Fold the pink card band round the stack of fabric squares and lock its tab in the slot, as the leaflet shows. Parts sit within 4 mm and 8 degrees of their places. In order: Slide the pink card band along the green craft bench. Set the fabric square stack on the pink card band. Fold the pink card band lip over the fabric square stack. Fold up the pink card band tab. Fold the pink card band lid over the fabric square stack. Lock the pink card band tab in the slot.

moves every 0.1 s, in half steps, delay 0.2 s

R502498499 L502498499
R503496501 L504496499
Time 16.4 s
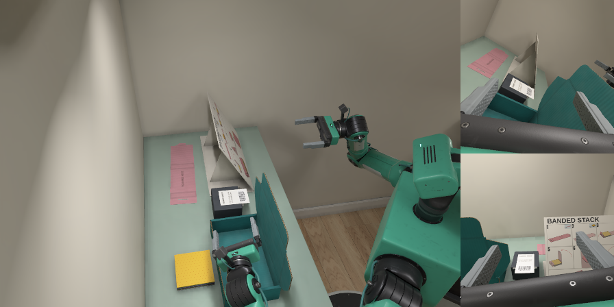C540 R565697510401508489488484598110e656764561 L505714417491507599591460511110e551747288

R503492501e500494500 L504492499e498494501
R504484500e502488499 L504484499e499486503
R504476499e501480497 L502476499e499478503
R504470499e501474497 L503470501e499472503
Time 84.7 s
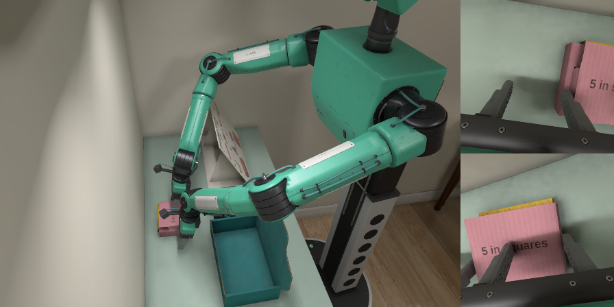C540 R447770485475595482485515598072e488658561 L458770446472596499488497599070e529660398

hold
hold
hold
hold
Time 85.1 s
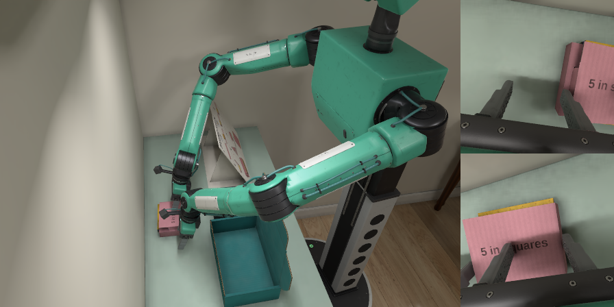C540 R447770485474595484486512598072e488658560 L458770446472596499488498599070e529660398

R501502503494500499500
R501500503487500498500
R500496504487500498500e504500515
R502494501489500499500
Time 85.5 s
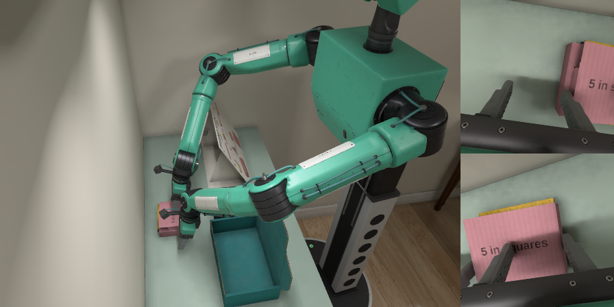C540 R447770485475595480486517598072e488659563 L458770446472596499488497599070e529660398

hold
hold
hold
hold
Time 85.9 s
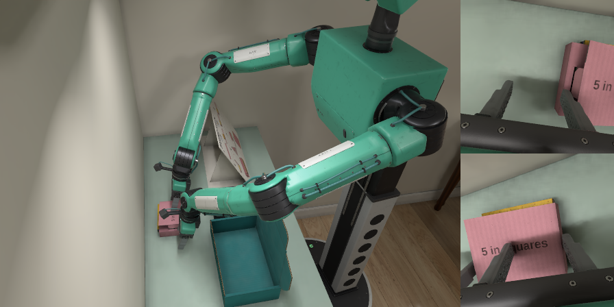C540 R447770485475594476486522597072e489658565 L458770446472596499488497599070e529660398

hold
hold
R502500501504500500500
R503500499506500501500
R503502499508500502500
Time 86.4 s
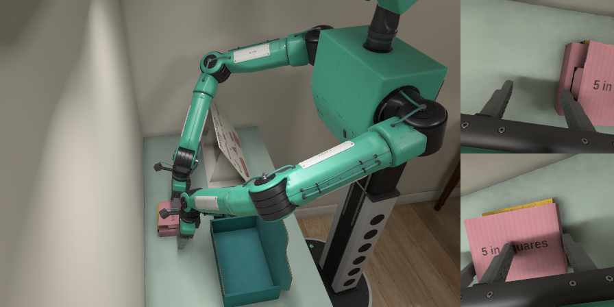C540 R447770486475594477486520597072e489658564 L458770446472596499488497599070e529660398

R503502499508500502500
R503502499511500501500
R502500496511500501500
R502502496
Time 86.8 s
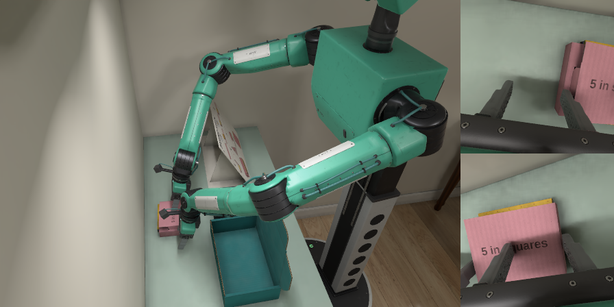C540 R447770485474595483486513598072e488658562 L458770446472596499488497599070e529660398

hold
hold
hold
R503502504494500499500
R502498505487500498500
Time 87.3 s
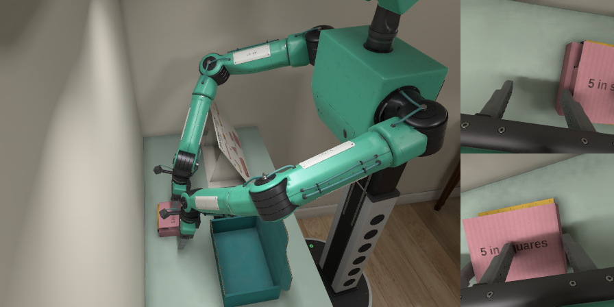C540 R447770485474595484486512598072e488658560 L458770446472596499488498599070e529660398

R503496504487500498500
R502494501489500499500
hold
hold
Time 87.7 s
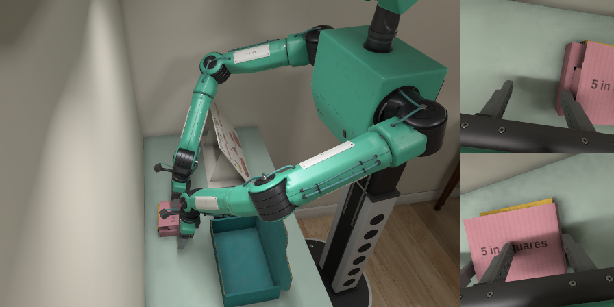C540 R447770485475594477486520597072e489658565 L458770446472596499488497599070e529660398

hold
hold
R502500501504500502500
R502500501504500500500
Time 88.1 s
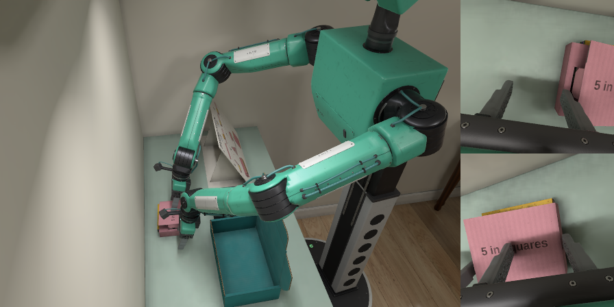C540 R447770486475594476486521597072e489658565 L458770446472596499488497599070e529660398

R503500499504500500500
R501500498506500501500
R503502499508500502500
R504502497510500503500
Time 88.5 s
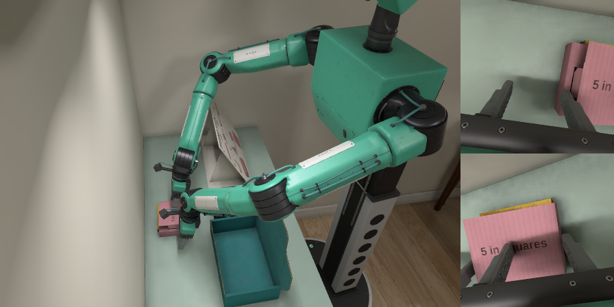C540 R447770486475595480486517598072e489658564 L458770446472596499488497599070e529660398

R504502497510500503500
hold
R503502499503500499500
hold
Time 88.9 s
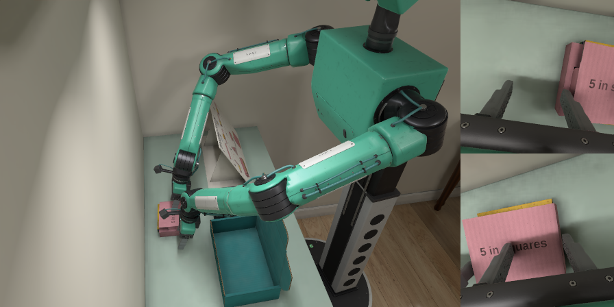C540 R447770485473595484486512598072e488658561 L458770446472596499488497599070e529660398

hold
hold
R502500501496500500500e498496499
R503498504489500499500e501500512
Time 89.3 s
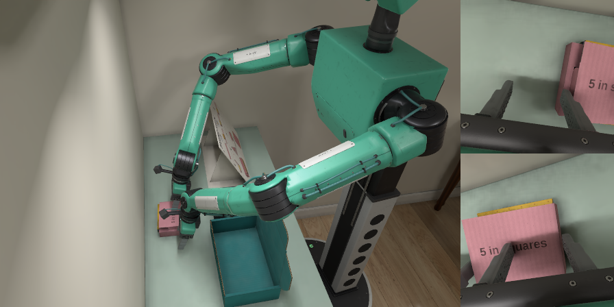C540 R447770485474595484486512598072e488658561 L458770446472596499488498599070e529660398

R503496504487500498500
R502494501487500498500
hold
hold
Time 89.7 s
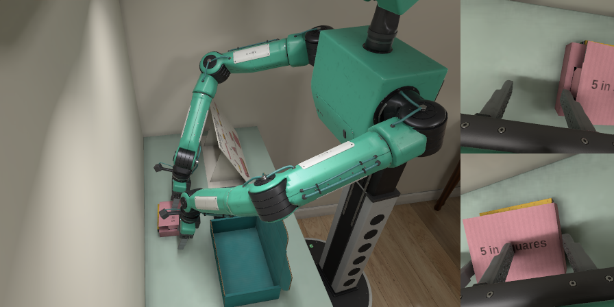C540 R447770486475594476486521597072e489658565 L458770446472596499488497599070e529660398

hold
hold
hold
R503500499504500500500
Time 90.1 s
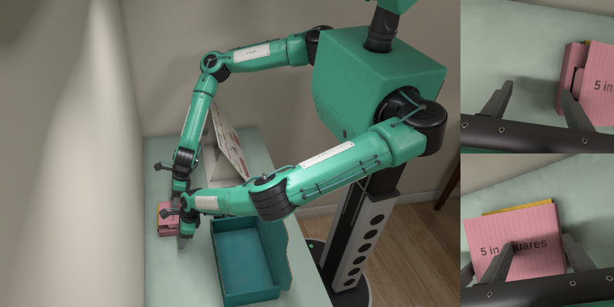C540 R447770486475594475486522597072e489658565 L458770446472596499488497599070e529660398

R503502499506500501500
R502502496508500502500
R501500498508500502500
R503500499511500501500
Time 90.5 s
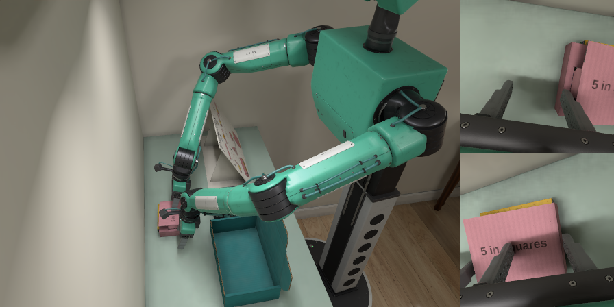C540 R447770485474595480486517597072e488658563 L458770446472596499488497599070e529660398

R504502497511500501500
R504502497
hold
hold
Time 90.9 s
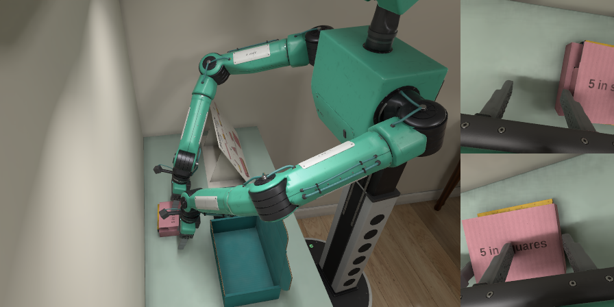C540 R447770485474595484486512598072e488658560 L458770446472596499488497599070e529660398

hold
R503500504494500499500
R503498504489500499500
R503496504487500498500
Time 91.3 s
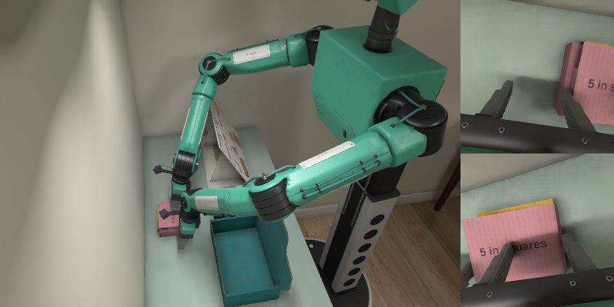C540 R447770485474595483486514598072e488658561 L458770446472596499488497599070e529660398

R502494501489500499500
R502496501494500499500
hold
hold
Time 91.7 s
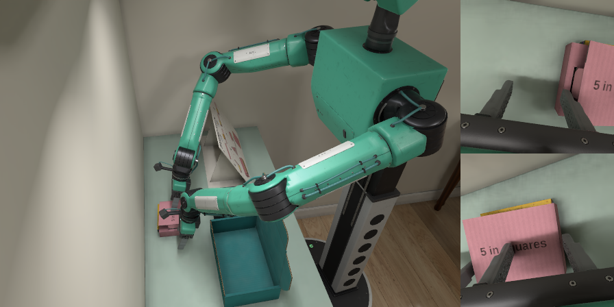C540 R447770486475594475486522597072e489658565 L458770446472596499488497599070e529660398

R502500501
R501500503502500501500
R501500503504500500500
R503500499506500501500
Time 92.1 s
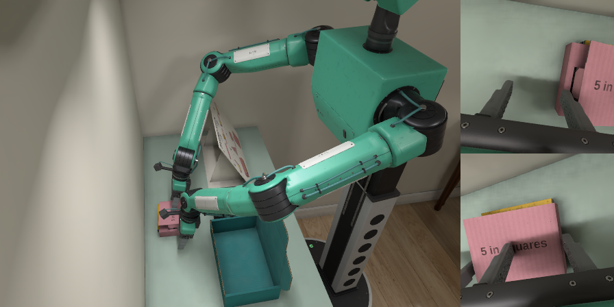C540 R447770486475594476486521597072e489658565 L458770446472596499488497599070e529660398

hold
hold
hold
hold
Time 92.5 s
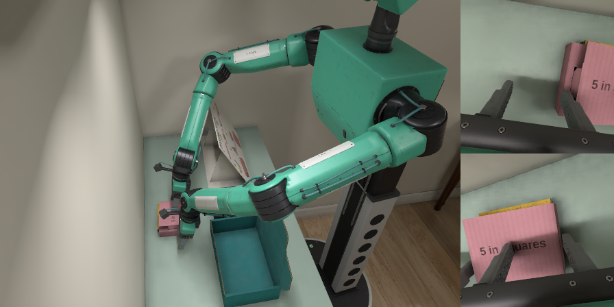C540 R447770486475594478486519597072e489658564 L458770446472596499488497599070e529660398

L504506496
hold
hold
hold
R501498503
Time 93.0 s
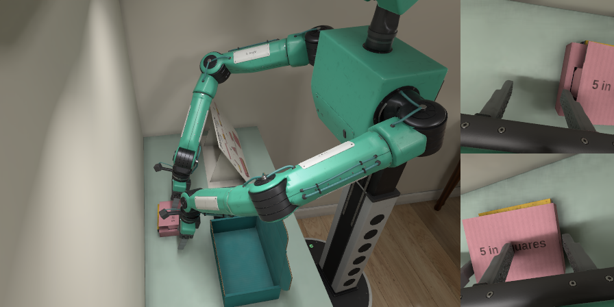C540 R447770486475594478486519597072e489658564 L458770446472596499488497599070e529660398

hold
R501498503
hold
hold
